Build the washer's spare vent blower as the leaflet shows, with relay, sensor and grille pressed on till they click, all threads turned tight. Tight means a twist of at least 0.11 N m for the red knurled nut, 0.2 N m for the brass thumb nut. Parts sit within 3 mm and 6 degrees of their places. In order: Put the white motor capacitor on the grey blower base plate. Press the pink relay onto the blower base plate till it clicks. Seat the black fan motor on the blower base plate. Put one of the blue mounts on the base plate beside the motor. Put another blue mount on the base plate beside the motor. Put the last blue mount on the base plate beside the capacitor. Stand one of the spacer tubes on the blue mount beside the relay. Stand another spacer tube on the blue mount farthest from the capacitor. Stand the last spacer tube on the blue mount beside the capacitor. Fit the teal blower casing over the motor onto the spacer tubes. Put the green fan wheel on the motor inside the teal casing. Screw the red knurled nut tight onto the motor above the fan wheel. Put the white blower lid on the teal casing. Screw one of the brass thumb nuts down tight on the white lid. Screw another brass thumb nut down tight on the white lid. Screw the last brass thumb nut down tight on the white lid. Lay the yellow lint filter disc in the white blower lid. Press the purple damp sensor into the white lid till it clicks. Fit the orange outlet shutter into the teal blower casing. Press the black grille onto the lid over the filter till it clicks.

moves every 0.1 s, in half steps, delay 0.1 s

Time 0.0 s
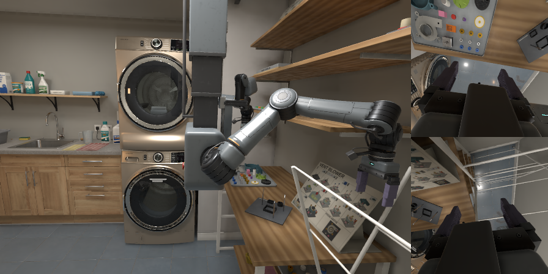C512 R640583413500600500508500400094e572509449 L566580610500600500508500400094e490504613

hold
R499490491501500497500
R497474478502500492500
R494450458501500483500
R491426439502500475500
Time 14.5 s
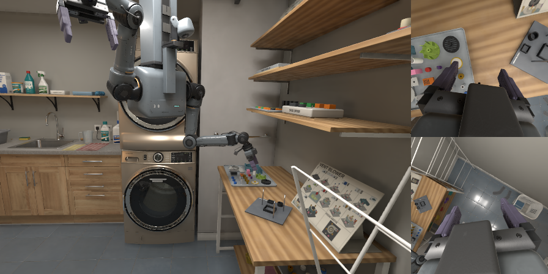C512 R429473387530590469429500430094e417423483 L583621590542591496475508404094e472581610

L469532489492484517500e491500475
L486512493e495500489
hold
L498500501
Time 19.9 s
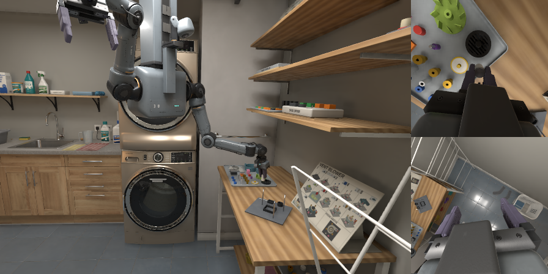C512 R429474387530590469429500430094e417423483 L604643604522596518563500422022e504578606

L511498371499536498500
L512496368499536498500
L512496368499536498500
L513496370499536498500
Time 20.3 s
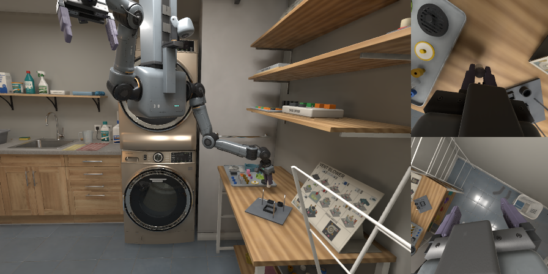C512 R429474387530590469429500430094e417423483 L606642576527596511539500408022e507577599

L513496370501534497500
L511496371501532494500
L510496376499526496500
L507500390499518498500
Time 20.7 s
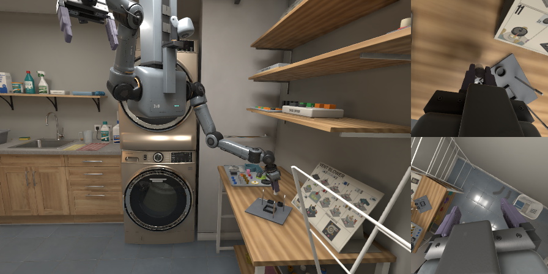C512 R429474387530590469429500430094e417423483 L608642547532595505515500401022e513573588

L506508425500510500500
L503518460500504500500
L500516486
hold
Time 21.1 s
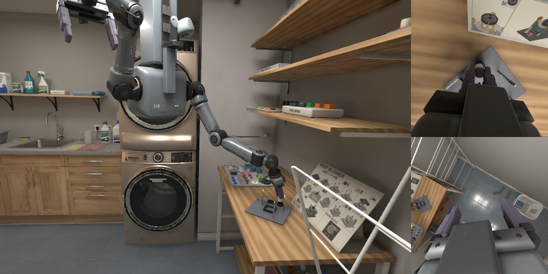C512 R429474387530590469429500430094e417423483 L609644533532595503508500400022e518568578

hold
hold
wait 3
L500502500
L503506501502500499500
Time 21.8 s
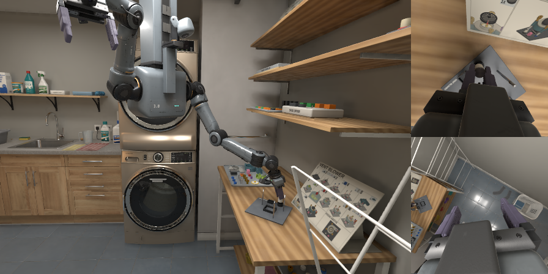C512 R429474387530590469429500430094e417423483 L609644533532595502508500400022e519568577

L504508499
L503508501
L500508500
L500510500
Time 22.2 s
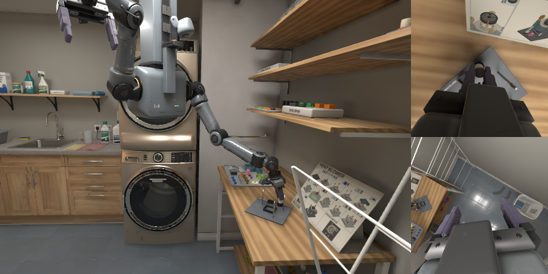C512 R429474387530590469429500430094e417423483 L610646533532595503508500400022e519567577

L500510500
L500510500
L500510500
L500510500
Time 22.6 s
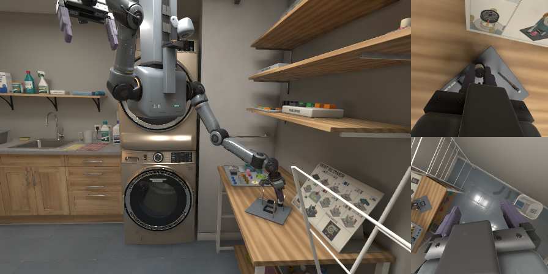C512 R429474387530590469429500430094e417423483 L610648533532595503509500400022e520566576

L500508500
L500510500
L500508500
hold
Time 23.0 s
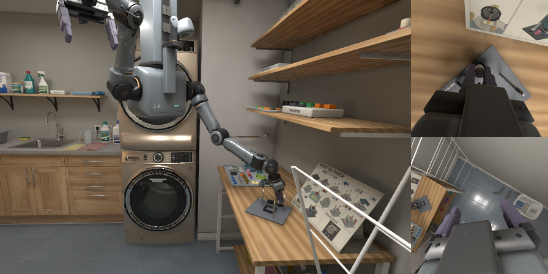C512 R429474387530590469429500430094e417423483 L610650533532595503508500400022e521566575

hold
L498502501500500500512
hold
hold
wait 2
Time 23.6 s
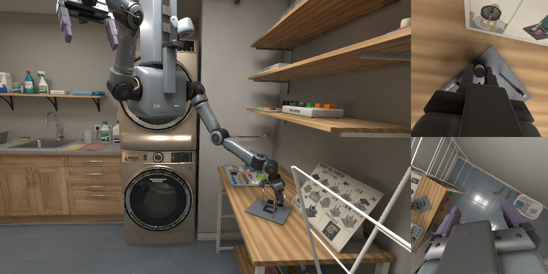C512 R429474387530590469429500430094e417423483 L610651533532595503509500400034e521566575

hold
L502488499
L502468499
L500448507500498500500
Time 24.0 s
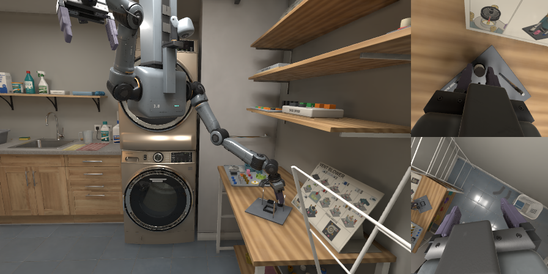C512 R429474387530590469429500430094e417423483 L610649533533595503509500400034e520566575

L495436522498494501500
L491446552495486503500
L484476589492476505500
L479500617488464508500
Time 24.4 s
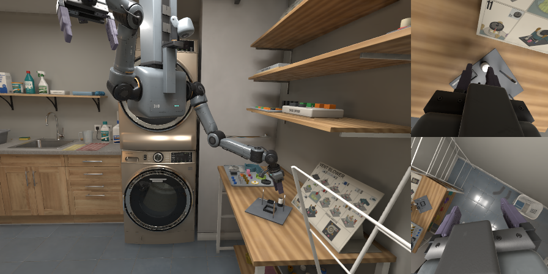C512 R429473387530590469429500430094e417423483 L608637541531595503516497401034e516571582

L475506626487456509500
L478506627487454509500
L479508629488452508500
L477506630489452509500
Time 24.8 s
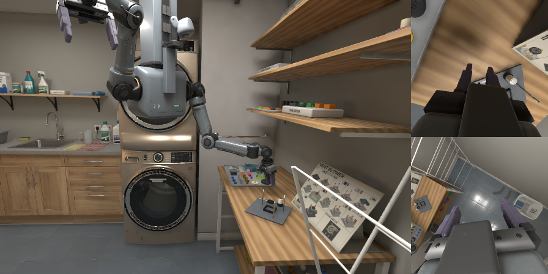C512 R429473387530590469429500430094e417423483 L604638568524597502547490413034e506577591

L475506626490452511500
L478506627492452510500
L478506627492452510500
L476504628492452510500
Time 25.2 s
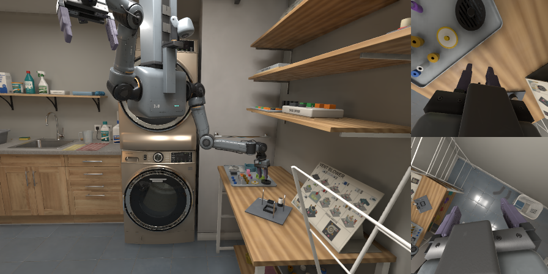C512 R429474387530590469429500430094e417423483 L599639596516599502576489436034e501578595

L478504627494452509500
L478506627495452511500
L476506628495452511500
L476504628497452509500
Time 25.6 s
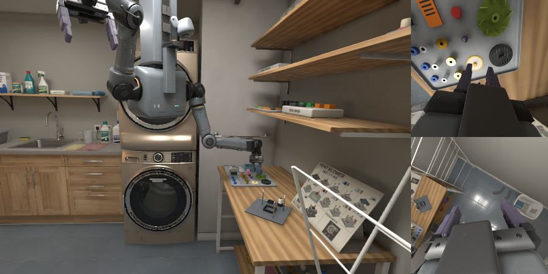C512 R429473387530590469429500430094e417423483 L594641624508600501595492469034e504578600

L478504627498454511500
L479504621499460510500
L480502616502470506500
L483510590501484504500
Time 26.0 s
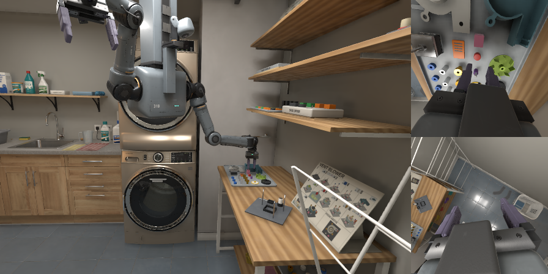C512 R429474387530590469429500430094e417423483 L589641652501600500600499501034e511575610

L491518556501494502500
L498518525500498500500
L497512507
hold
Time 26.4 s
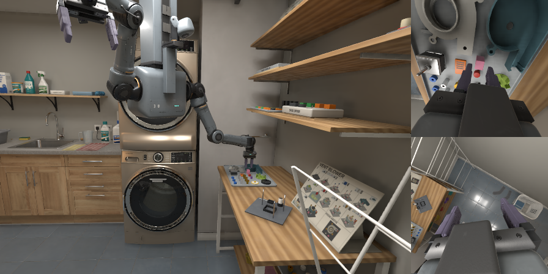C512 R429473387530590469429500430094e417423483 L587645663500600500600500506034e515573615

hold
hold
hold
L500510500
L502522499
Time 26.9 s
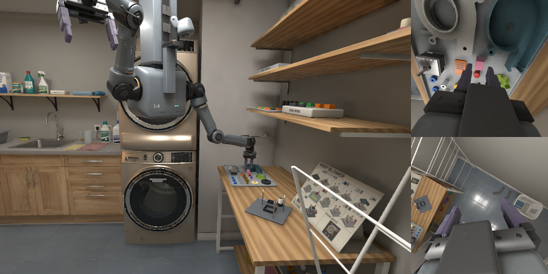C512 R429474387530590469429500430094e417423483 L587645663500600500600500506034e515573615

L501532497
L500536500
L498532501
L502522499
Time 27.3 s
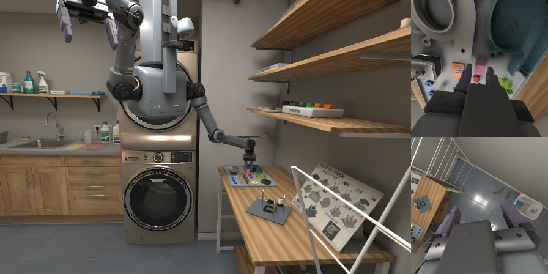C512 R429474387530590469429500430094e417423483 L587651663500600500600500506034e517572614

hold
L500504500
hold
hold
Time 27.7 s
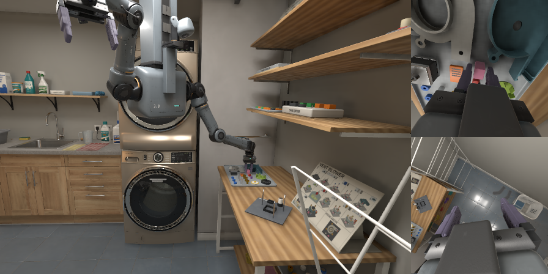C512 R429474387530590469429500430094e417423483 L587654662500600500600500506034e518571614

L500498500502500499466
hold
L497500499500500500500
hold
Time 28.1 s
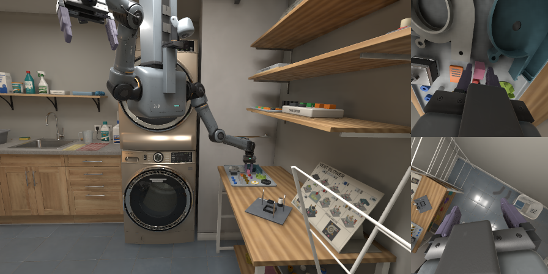C512 R429474387530590469429500430094e417423483 L587654662500600501600500506034e518571614

L500502500
hold
L500498500
L499480498
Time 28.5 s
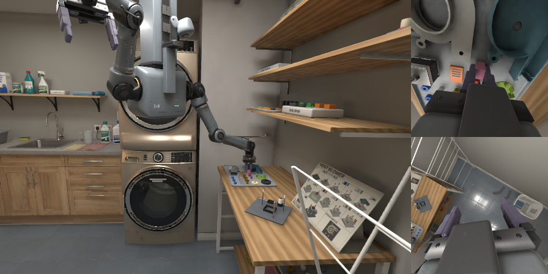C512 R429474387530590469429500430094e417423483 L587654663500600501600500506021e518571614

L500460493
L506452465500508500500
L507454431500522500500
L508474399498542501500
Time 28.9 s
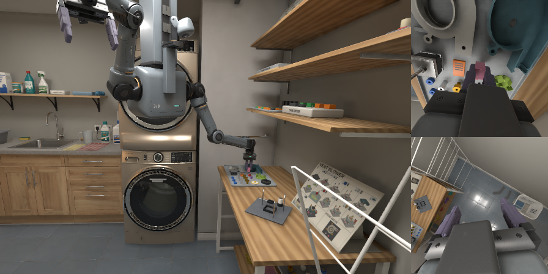C512 R429474387530590469429500430094e417423483 L588647660501600501600499504021e515573613

L510494381498560501500
L514502371498572501500
L513502370500576500500
L512502373499578498500
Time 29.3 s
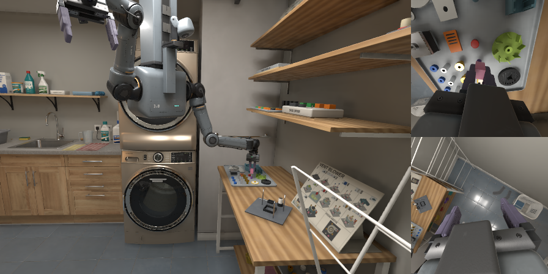C512 R429474387530590469429500430094e417423483 L590644635500600500593500463021e506577607

L512504373497578499500
L514502371498576501500
L515500373500576500500
L512502373500576500500
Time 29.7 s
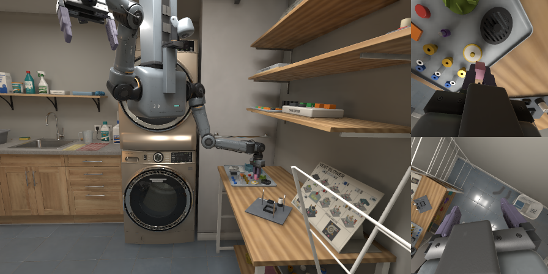C512 R429474387530590469429500430094e417423483 L592644607500600500556500417021e503578601

L512504373497576499500
L512502373497576499500
L512500373500576500500
L513500374500576500500
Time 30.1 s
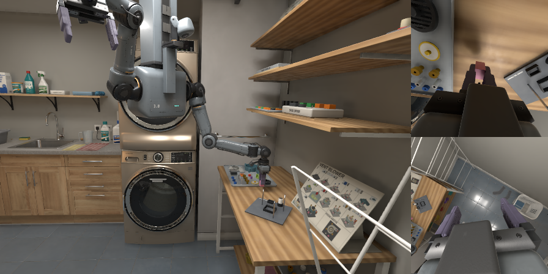C512 R429474387530590469429500430094e417423483 L595645578500600500501500400021e506577595

L514502376497572499500
L511502382497556499500
L510502395500536500500
L508512428500520500500
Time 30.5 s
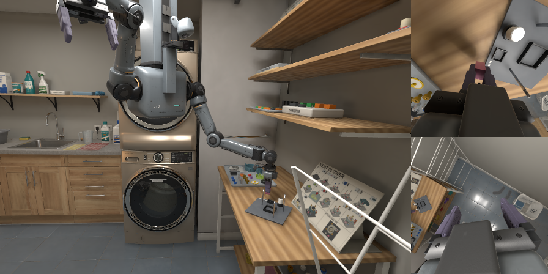C512 R429474387530590469429500430094e417423483 L597645548500600500448500414021e518570584

L505520461
L501516487
hold
hold
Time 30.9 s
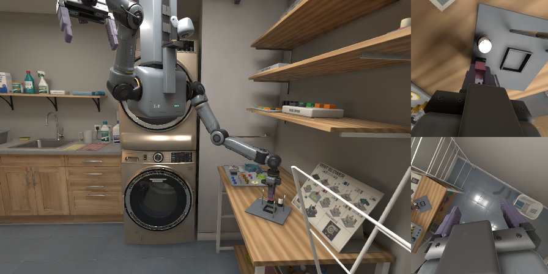C512 R429474387530590469429500430094e417423483 L598648540500600500443500418021e521567581

hold
hold
L500500500
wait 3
L500504500
L500508500
L500510500
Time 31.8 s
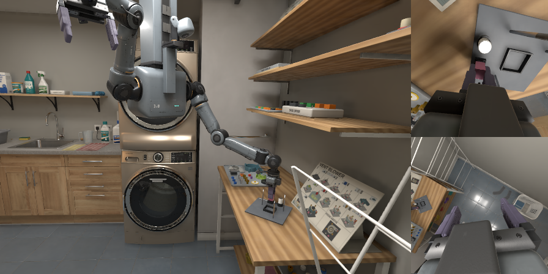C512 R429474387530590469429500430094e417423483 L598648541500600499444500417021e521567581

L500510500
L500510500
L500500500
hold
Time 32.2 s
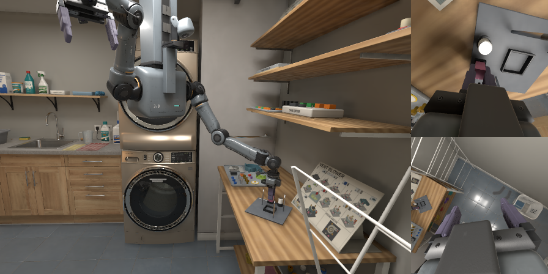C512 R429474387530590469429500430094e417423483 L598650541500600499444499417021e522567580

hold
hold
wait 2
L502504499
L502508499
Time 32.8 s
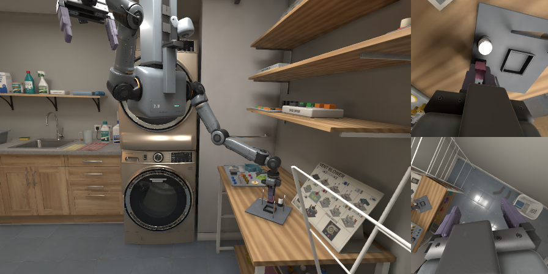C512 R429474387530590469429500430094e417423483 L598650541500600499444500417021e522567580

L500514500
L500518500
L500520500
L500522500
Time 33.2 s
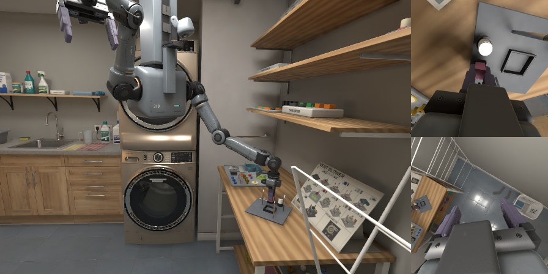C512 R429474387530590469429500430094e417423483 L598651541499600500444499417021e522566580

L500526500501500497500
L500530500
L500530500
hold
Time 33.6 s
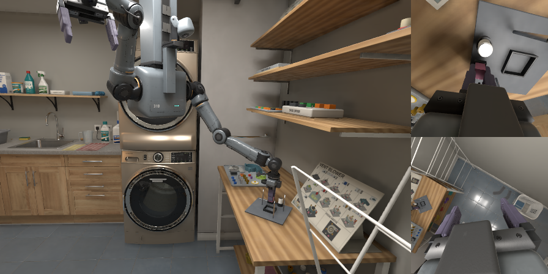C512 R429474387530590469429500430094e417423483 L598652540498600501444500417021e524565579

hold
L500516500
L500510500
L500502500
L500496500
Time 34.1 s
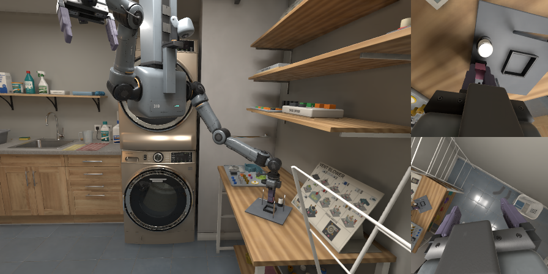C512 R429474387530590469429500430094e417423483 L598652540499600501444500417021e523566579

hold
hold
hold
L500500500
hold
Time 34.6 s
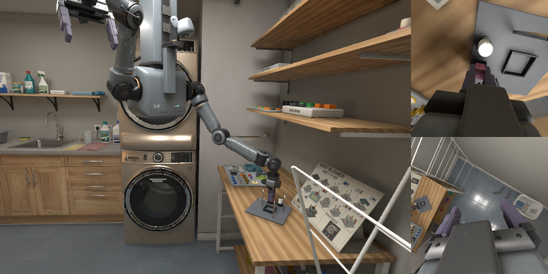C512 R429473387530590469429500430094e417423483 L598652541500600500444500417021e523566580

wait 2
L500500500500500500540
L500500500500500500540
L500500500500500500540
L500500500500500500540
L500500500500500500540
hold
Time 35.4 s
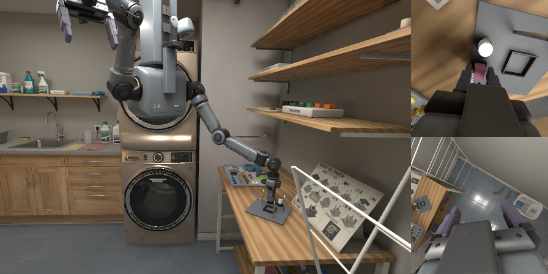C512 R429473387530590469429500430094e417423483 L598652541500600500444500417043e523566580

hold
hold
L500498500
L498482501
L498462504
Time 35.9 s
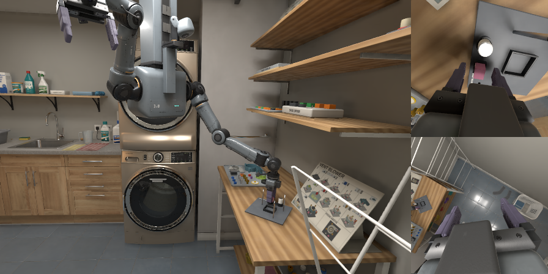C512 R429474387530590469429500430094e417423483 L598652541500600500444500417062e523566580

L490456528500494500500
L479462559500486500500
L465476592500466500500
L460484610501444502500
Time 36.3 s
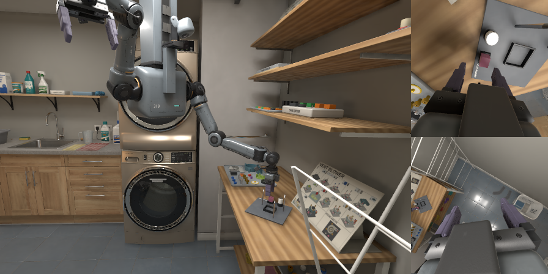C512 R429473387530590469429500430094e417423483 L596644547500600500448500415062e515572585

L455488621501430502500
L455488621500424500500
L455488621501422502500
L456488619501422502500
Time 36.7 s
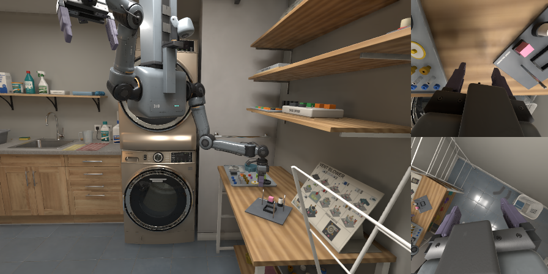C512 R429474387530590469429500430094e417423483 L587640572500600500494500400062e499579596

L458488621501420502500
L455490621501422502500
L456488619500422500500
L454488619501422502500
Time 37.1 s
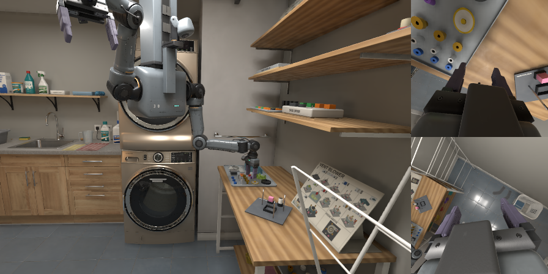C512 R429474387530590469429500430094e417423483 L577637598499600499551500414062e488581603

L455488618501422502500
L456488619503422501500
L456488619503424501500
L456488619501426502500
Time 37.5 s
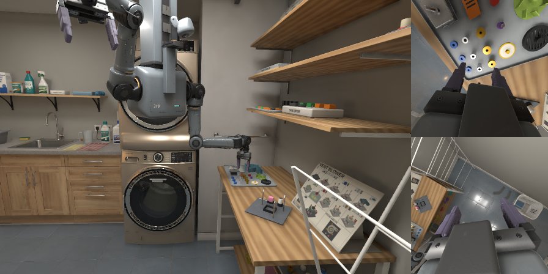C512 R429474387530590469429500430094e417423483 L567634624500600499591500458062e481582608

L459488613500440500500
L462490602500458500500
L472502574501476502500
L485514543
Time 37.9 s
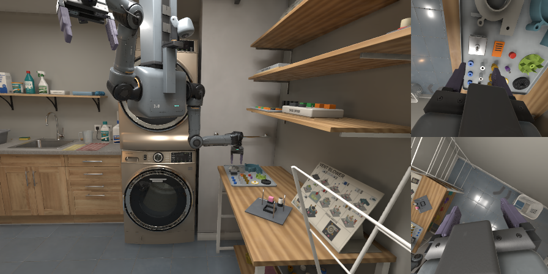C512 R429474387530590469429500430094e417423483 L558632649500600499600500502062e480581612

L495514518
L499508506
L500502500502500499500
hold
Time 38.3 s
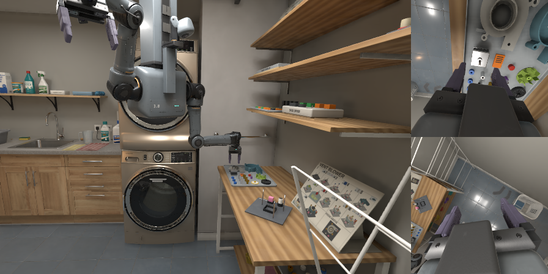C512 R429474387530590469429500430094e417423483 L556634655499600499600501506062e481581612

hold
hold
L501512502500498500500
L501528502500496500500
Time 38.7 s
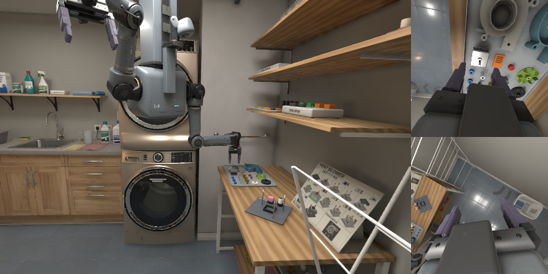C512 R429474387530590469429500430094e417423483 L556634655500600500600500506062e481581611

L500546500
L499558498
L499562498
L500558500
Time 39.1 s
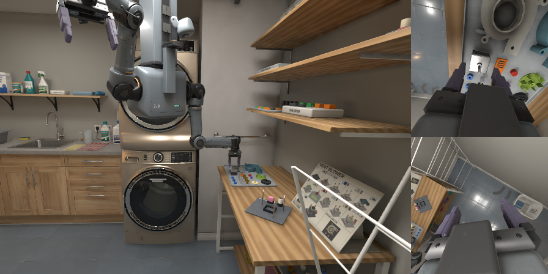C512 R429474387530590469429500430094e417423483 L556643655500600499600500508062e485581606

L501544502
L501528502
L501514502
hold
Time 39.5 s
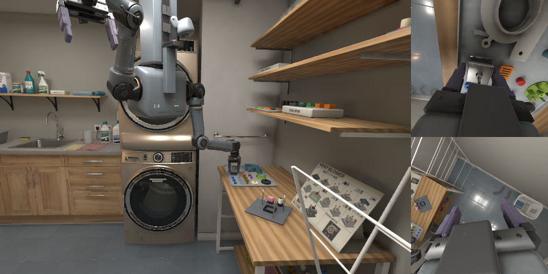C512 R429474387530590469429500430094e417423483 L556653655500600499600500508062e490581601

hold
hold
L500500500500500500460
L500500500500500500460
L500500500500500500460
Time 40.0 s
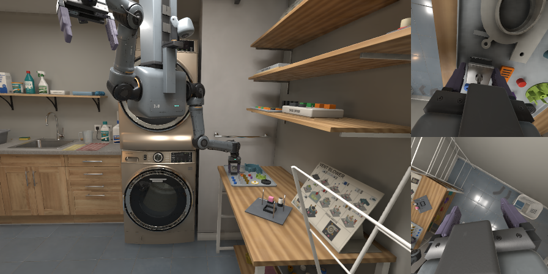C512 R429474387530590469429500430094e417423483 L556654655500600500600500508062e490581601

L500498500500500500460
L500498500500500500490
L500498500500500500490
L500486500500500500490
L500466500
